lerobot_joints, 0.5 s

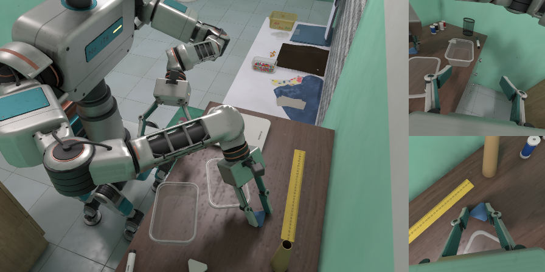R joints 106 35 -96 85 -148 97 52, 775 -305 22, 47 -26 -85, -48 -88 0, 44. L joints 78 11 -72 115 -143 58 5, 461 -219 102, 15 -88 -44, -99 -17 0, 122. Torso joints 187. Camera 795 -730 751, -25 63 -73, 93 35 -2
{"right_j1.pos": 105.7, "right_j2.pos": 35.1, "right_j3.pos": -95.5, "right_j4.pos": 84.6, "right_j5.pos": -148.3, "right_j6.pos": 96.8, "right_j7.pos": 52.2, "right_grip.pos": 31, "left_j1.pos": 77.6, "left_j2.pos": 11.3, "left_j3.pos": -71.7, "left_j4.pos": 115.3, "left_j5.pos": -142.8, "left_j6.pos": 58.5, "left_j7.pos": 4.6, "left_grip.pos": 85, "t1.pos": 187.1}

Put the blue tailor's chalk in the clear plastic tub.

{"right_j1.pos": 108.5, "right_j2.pos": 39.1, "right_j3.pos": -95.3, "right_j4.pos": 90.6, "right_j5.pos": -147.0, "right_j6.pos": 98.4, "right_j7.pos": 49.6, "right_grip.pos": 27, "left_j1.pos": 77.6, "left_j2.pos": 11.2, "left_j3.pos": -71.7, "left_j4.pos": 115.3, "left_j5.pos": -142.9, "left_j6.pos": 58.6, "left_j7.pos": 4.7, "left_grip.pos": 85, "t1.pos": 187.0}
